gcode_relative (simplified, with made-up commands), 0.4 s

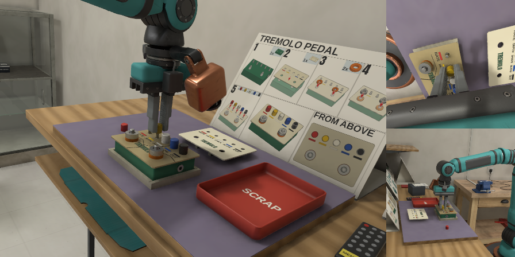R 640 180 86, -1 0 -100, 99 14 -1, 15. Camera 354 -377 312, 52 78 -34, 85 -52 11

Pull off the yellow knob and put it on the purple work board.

G91 G1 X-0.7 Y0.1 Z0.6 A0.0 B0.0 C0.0 S0.0
